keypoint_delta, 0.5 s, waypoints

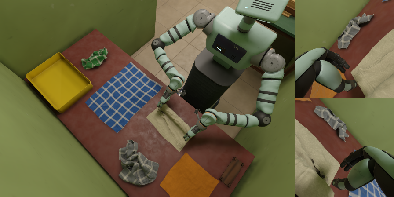R 112 1082 432, -10 99 -10, -73 -14 -67, 29, tips 13 18 105, 18 60 105, 4 60 105. L 262 1084 225, -11 99 -10, 72 15 67, 29, tips 13 -19 105, 18 -60 105, 3 -60 105. Base. Camera 1178, 1 91 40, 100 -1 0

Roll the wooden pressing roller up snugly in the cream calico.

R525500532482501486478488481t500500500i500501500m500500500 L530499539477498480485490488t500500500i500500500m500500500 B500500500
